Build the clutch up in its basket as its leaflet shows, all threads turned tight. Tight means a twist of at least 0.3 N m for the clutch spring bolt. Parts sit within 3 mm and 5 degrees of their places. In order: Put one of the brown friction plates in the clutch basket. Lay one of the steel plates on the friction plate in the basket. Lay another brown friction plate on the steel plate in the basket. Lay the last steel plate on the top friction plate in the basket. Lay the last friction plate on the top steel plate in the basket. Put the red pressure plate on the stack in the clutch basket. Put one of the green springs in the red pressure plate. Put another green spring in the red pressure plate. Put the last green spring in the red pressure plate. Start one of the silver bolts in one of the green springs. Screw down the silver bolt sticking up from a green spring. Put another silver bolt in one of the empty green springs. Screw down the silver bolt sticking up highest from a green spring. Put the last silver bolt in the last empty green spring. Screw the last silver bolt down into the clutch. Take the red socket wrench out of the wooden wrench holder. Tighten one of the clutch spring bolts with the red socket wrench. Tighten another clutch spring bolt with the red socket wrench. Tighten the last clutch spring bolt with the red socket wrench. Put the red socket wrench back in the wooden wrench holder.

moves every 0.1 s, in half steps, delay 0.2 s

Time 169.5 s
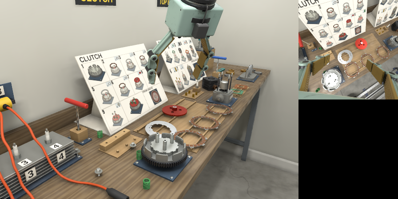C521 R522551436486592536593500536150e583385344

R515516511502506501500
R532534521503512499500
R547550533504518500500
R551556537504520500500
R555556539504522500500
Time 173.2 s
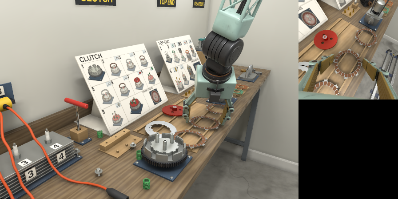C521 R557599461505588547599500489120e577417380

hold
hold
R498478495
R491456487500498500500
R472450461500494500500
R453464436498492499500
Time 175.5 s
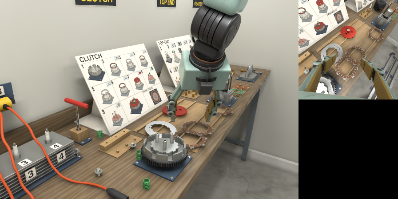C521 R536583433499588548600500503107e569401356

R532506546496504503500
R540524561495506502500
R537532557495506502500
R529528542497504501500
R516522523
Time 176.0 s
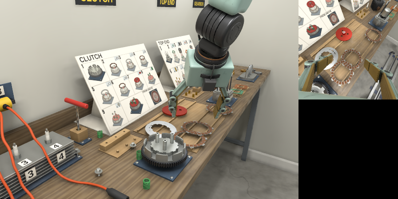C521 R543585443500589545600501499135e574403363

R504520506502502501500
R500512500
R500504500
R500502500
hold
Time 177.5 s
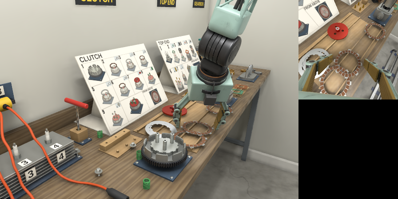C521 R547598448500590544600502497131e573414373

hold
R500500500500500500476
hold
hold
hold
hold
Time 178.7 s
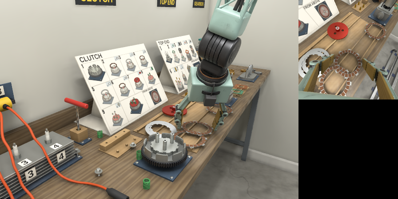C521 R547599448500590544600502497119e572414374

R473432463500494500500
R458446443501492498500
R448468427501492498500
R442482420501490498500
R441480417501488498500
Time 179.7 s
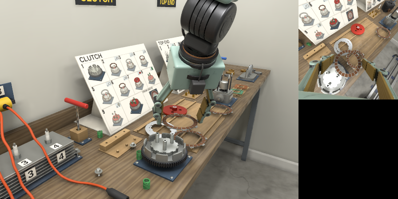C521 R524577417495588546599500512119e565396346

R456496438500490500500
R471516462
R486534482497498501500
R495536497
R500522500
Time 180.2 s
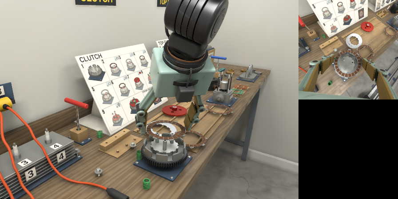C521 R513577401492588547598499519119e558394334

R500512500
R500506500
hold
hold
hold
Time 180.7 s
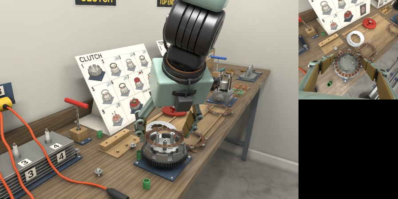C521 R512582401491589545598500519119e555398336

R501508498
R502514496
R501516498
R501512498
R500510500
R500508500500500500510
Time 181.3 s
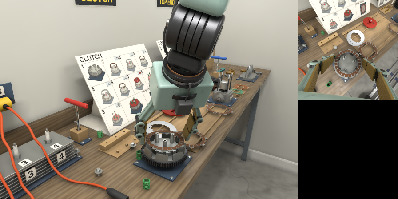C521 R513584401491589545598500519119e554399337

R500504500500500500508
hold
hold
R500500500500500500508
hold
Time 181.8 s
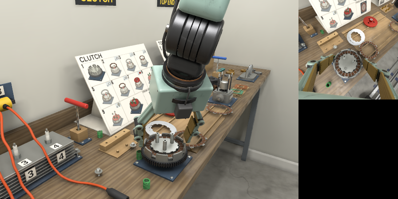C521 R513586401491589545598500519126e553400338

hold
hold
hold
hold
R501478503500502500497
R500460509499508502500
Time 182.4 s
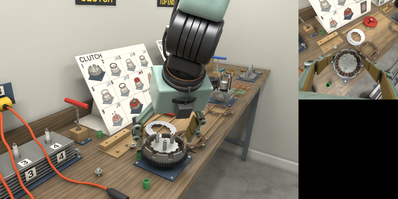C521 R513586401491589545598500519135e553400338

R500466520494518504500
R496490531490528507500
R496502538489534508500
R497502539489534508500
R495502540489534508500
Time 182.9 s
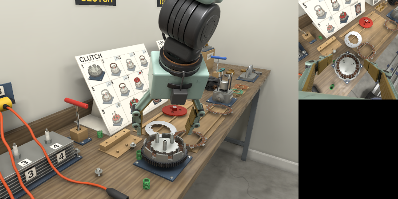C521 R512580405494590543600503506132e557397338

R497502540489536508500
R497502540489538508500
R495502544489540510500
R496502547488544512500
R496502551485548513500
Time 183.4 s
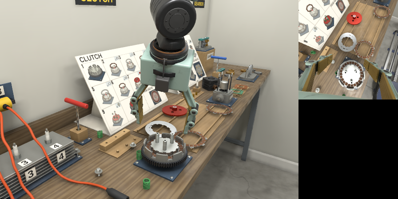C521 R512581415501594534596509472132e558401345

R494504557484552515500
R494504561484554515500
R494502559484554515500
R493506558484554515500
R494510555485550513500
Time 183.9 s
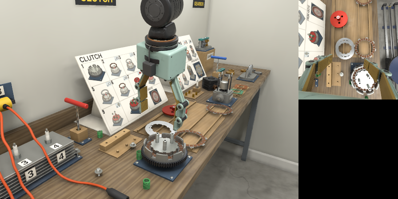C521 R510581430503598519571512430132e560409358

R496520547489540510500
R499538526494522508500
R499544511500508504500
R499536502
R498522499
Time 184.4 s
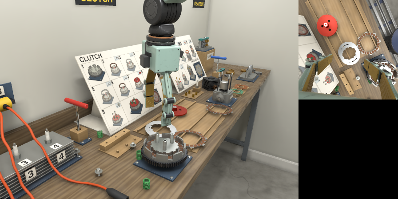C521 R509585442499600506537506407132e563419372

R501510498
hold
hold
hold
R500502500
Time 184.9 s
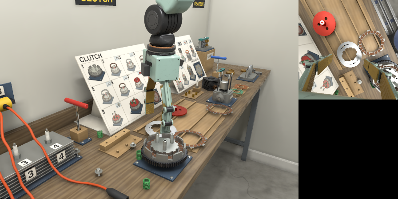C521 R509592443498600506536507407132e561422373

hold
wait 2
R501516498500500500496
R501530498
R500534500
R500526500
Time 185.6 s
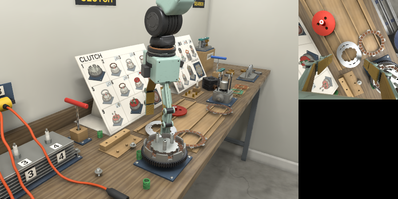C521 R509594443498600507536507407132e561423374

R500518500
R500514500
R500508500
hold
hold
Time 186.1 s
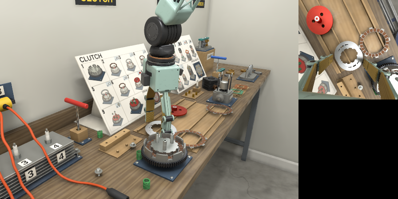C521 R509600443498600506536507407128e559427376

R500498500500500500488
hold
hold
hold
hold
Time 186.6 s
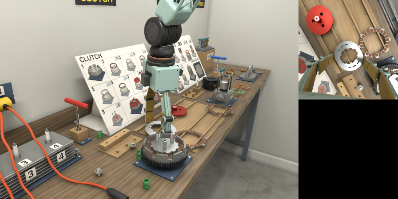C521 R509600443498600507536507407128e559427376

hold
R500502500500500500479
R500500500
hold
R501502498
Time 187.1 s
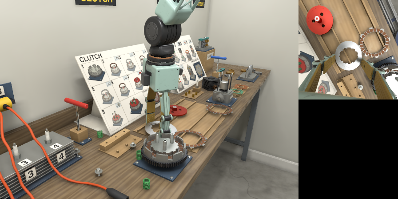C521 R509600443498600506536507407107e559427376

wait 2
R498486499
R496470500
R496466500
R497474501
R498488499
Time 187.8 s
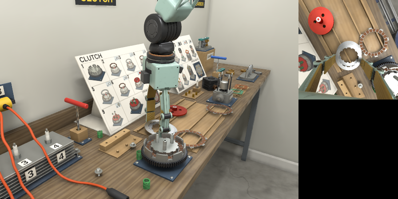C521 R508597443498600506536507407106e560425375

hold
hold
hold
R500472500
R502444496
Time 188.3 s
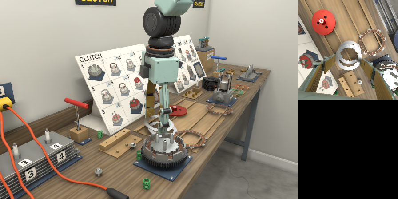C521 R508593443498600506536507407106e561424374

R503420479498498499500
R502422457497494496500
R502450426497488492500
R504482401496484489500
R505502390494482489500
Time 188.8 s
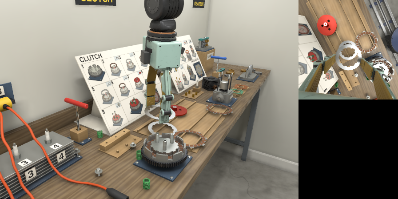C521 R508579438498600506538507408106e564413367

R506500388494482489500
R504502396492484489500
R504506407492484489500
R505512427493488492500
R504522449494492495500
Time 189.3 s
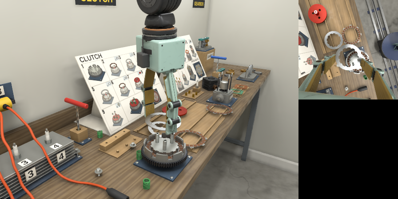C521 R509577410505600505552502415106e560403351

R500526476
R499524493
R500514500
R502506501
hold
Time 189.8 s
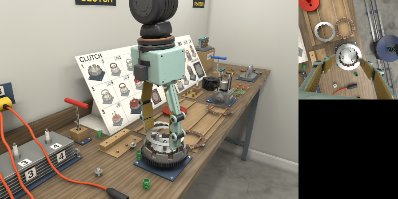C521 R510581399509600502558497419106e556404348

R500500500
hold
hold
R500506500
R500510500
R500510500
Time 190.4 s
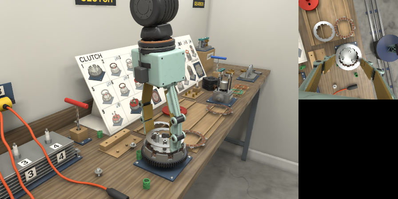C521 R510583399509600502558496418106e556405349

R500506500500500500510
R500504500502500501509
hold
hold
R500500500500500500508
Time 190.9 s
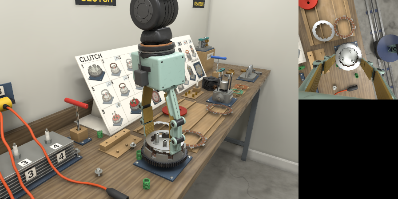C521 R510585399509600502558497418112e555406349

hold
hold
hold
hold
hold
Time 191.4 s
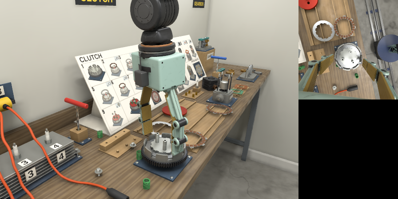C521 R510585399508600502558497418123e555406349

R510490511504490497512
R521482525509478495500
R539490545514464493500
R549506560520452490500
R551514561522448490500
R546510557522452490500
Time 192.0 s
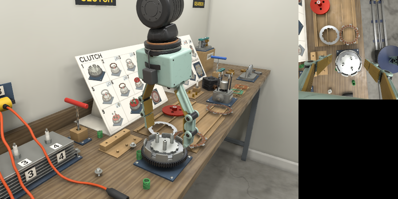C521 R516583406511599512573500432135e558404349

R543508551519458491500
R535510543517464492500
R532508539517466492500
R530506536516470494500
R529506533514472493500
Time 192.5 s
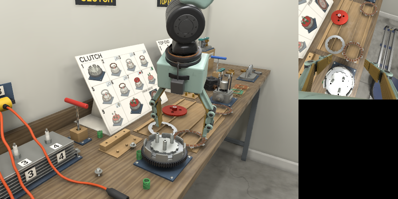C521 R528586420508595531594503467135e561403352

R527506532512474493500
R523508531511476494500
R523512526511478496500
R516516518508484497500
R505518509
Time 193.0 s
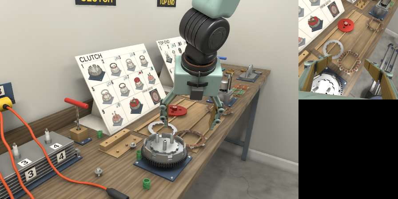C521 R534587428504591542600500490135e565404356

R501514503
R500506500
hold
hold
hold
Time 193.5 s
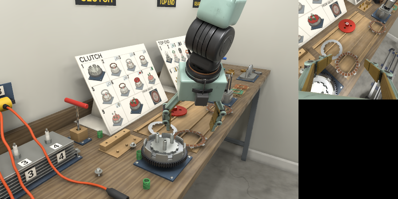C521 R536591430502589545600499497135e565406359

R501516498500500500496
R501530498
R498534499502500501500
R498526499
R501518498
R500514500
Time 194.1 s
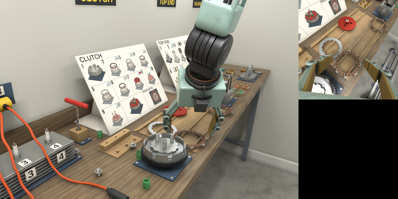C521 R536596430502589545600499497131e562410361

hold
hold
hold
R500500500500500500476
hold
hold
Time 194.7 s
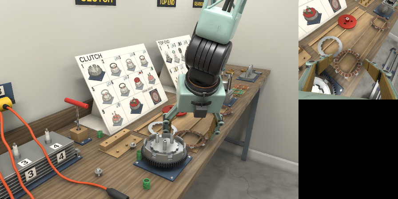C521 R536599430502589546600499497131e561412363

hold
hold
hold
hold
hold
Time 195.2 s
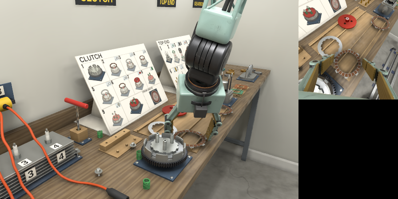C521 R536599430502589546600499497119e561412363

R500476500
R500448500
R498418495498498499500
R489410486498496499500
R470428460498492499500
R448456436500486500500
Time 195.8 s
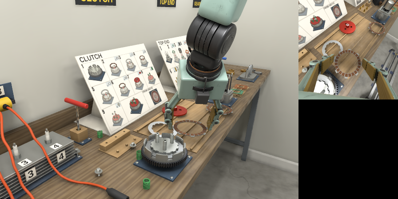C521 R536589430501589546600500498119e565404357

R434480423500484500500
R432490418498482499500
R436496424497482501500
R445500433497484501500
R458508447496488503500
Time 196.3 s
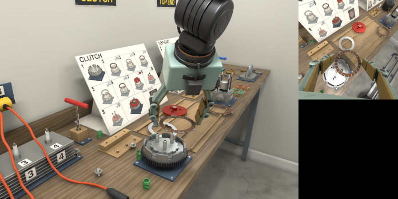C521 R521577411495589546599499512119e563395341

R470518464496490503500
R487524485
R497522496
R500514500
R500506500
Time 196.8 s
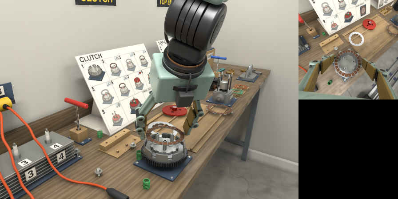C521 R513580401491589544598500520119e557396335

hold
hold
hold
R500500500
hold
hold
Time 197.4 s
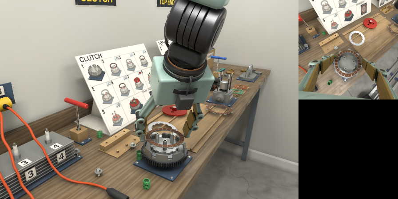C521 R513582401491589544598500520119e556397337

R500508500
R501514498
R500516500
R500512500
R500512500501500498500
R500510500501502498510
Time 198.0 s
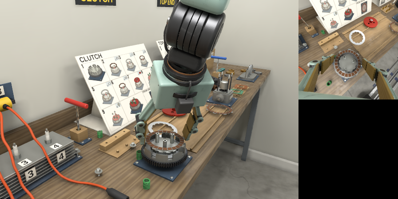C521 R513584401491589544598500520119e555399338

R500504500500502500508
R500500500500500500500
hold
R500500500500500500507
hold
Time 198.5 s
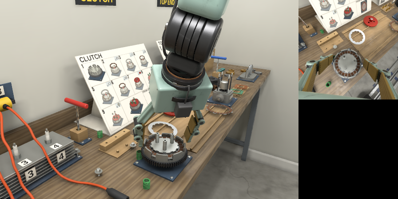C521 R513586401492589544598499519128e553400338

hold
hold
hold
hold
R498474499
R500448500500502500488
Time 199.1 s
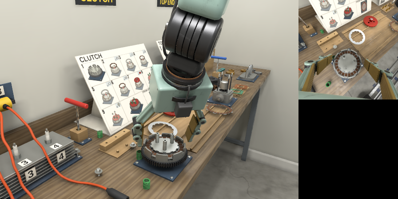C521 R513586401492589544598499519135e553400338

R503440508497512505500
R500452518494524508500
R502470525490536511500
R504486530489546515500
R503500537486552516500
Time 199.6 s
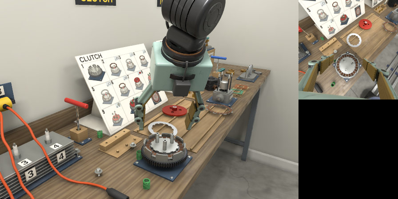C521 R513574403493590543600504507123e560393334

R503504537485554517500
R505502537487556518500
R504502539487556518500
R502500538486556520500
R504500539486556520500
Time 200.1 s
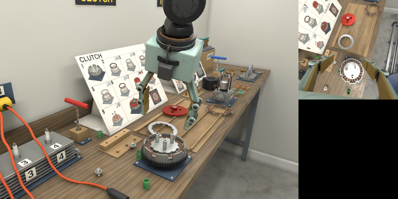C521 R514574413498594533589517457123e563394341

R504502539487558518500
R502502538488558516500
R504502539488558512500
R504500539489560508500
R503504541490560507500
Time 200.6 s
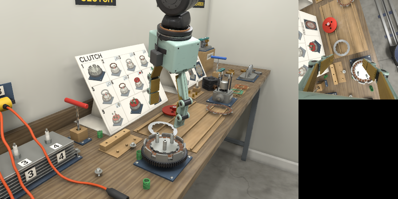C521 R515574424498598522549520415123e567398351

R504502539489560504500
R504502539489560504500
R504504539490560507500
R504500539490558507500
R504502539490558507500
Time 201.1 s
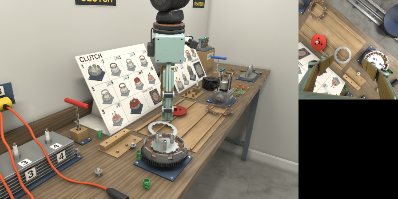C521 R515574434502599511493511401123e567406360

R501516536491554505500
R502542529492544503500
R501564521496530505500
R500568509498514504500
R502552501
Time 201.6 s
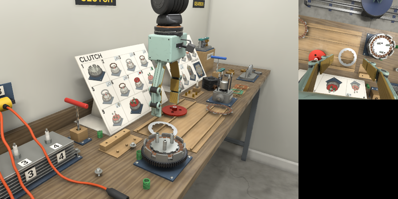C521 R516580444501600500446501416123e568415372

R500540500
R501524498
R500510500
R500504500
hold
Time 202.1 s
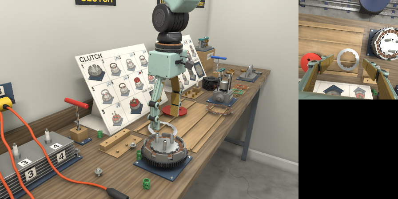C521 R516592444500600500443500418123e565423377

hold
hold
R500514500500500500496
R500528500
R500534500
R500528500
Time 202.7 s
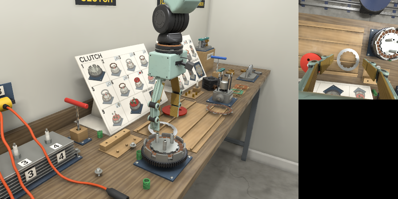C521 R516593444500600500443500418122e565424377

R500520500
R500516500
hold
hold
hold
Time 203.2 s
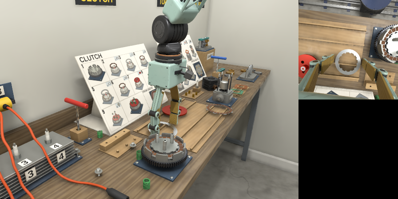C521 R516600444500600500443500418119e563428380

R500500500500500500476
hold
hold
hold
hold
hold
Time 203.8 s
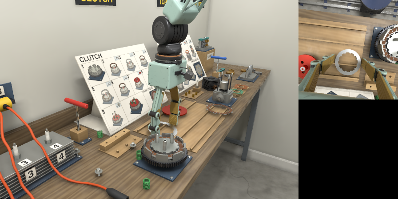C521 R516600444500600500443500418110e563428380

hold
hold
R500476500
R500448500
R501418494
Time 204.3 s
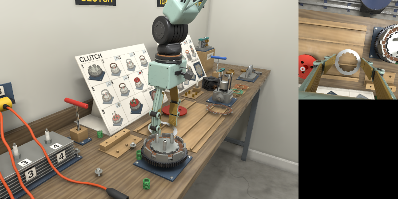C521 R516600444500600500443500418106e563428380

R499410484498498499500
R497422454495496496500
R496448423494494493500
R495472403493494490500
R495480396493494490500
